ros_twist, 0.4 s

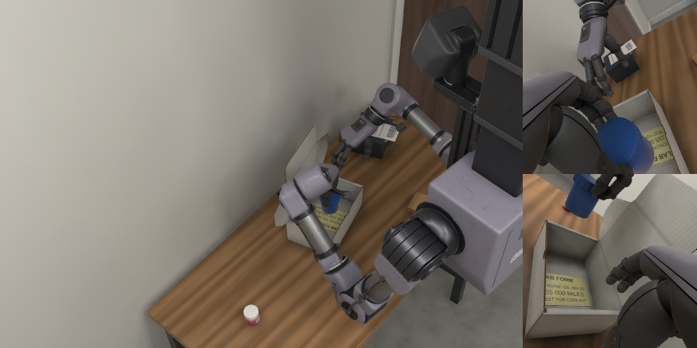R 531 -106 149, 3 17 -98, 19 97 18, 88, tips 15 -5 124, 25 98 125, 5 98 125, -11 40 66, -27 38 59. L 443 71 219, 6 -5 -100, -56 83 -7, 47, tips 15 -13 124, 23 -76 125, 5 -74 125, -12 -43 56, -28 -40 51. Base. Camera -438 903 1702, 54 -38 -75, -64 -76 -8

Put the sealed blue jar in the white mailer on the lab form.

right_twist: {linear: {x: 0.115, y: -0.129, z: 0.056}, angular: {x: 0.65, y: 0.55, z: -0.83}}
right_gripper: {position: 0.088}
right_thumb: {thumb_x: 0.000, thumb_y: 0.000, thumb_z: 0.000}
right_index: {index_x: 0.000, index_y: 0.000, index_z: 0.000}
right_middle: {middle_x: 0.000, middle_y: 0.000, middle_z: 0.000}
right_ring: {ring_x: 0.000, ring_y: 0.000, ring_z: 0.000}
right_little: {little_x: 0.000, little_y: 0.000, little_z: 0.000}
left_twist: {linear: {x: 0.044, y: -0.025, z: -0.058}, angular: {x: 0.05, y: 0.02, z: -0.04}}
left_gripper: {position: 0.032}
left_thumb: {thumb_x: 0.000, thumb_y: 0.000, thumb_z: 0.000}
left_index: {index_x: 0.000, index_y: 0.000, index_z: 0.000}
left_middle: {middle_x: 0.000, middle_y: 0.000, middle_z: 0.000}
left_ring: {ring_x: 0.000, ring_y: 0.000, ring_z: 0.000}
left_little: {little_x: 0.000, little_y: 0.000, little_z: 0.000}
cmd_vel: {linear: {x: 0.000, y: 0.000}, angular: {z: 0.000}}
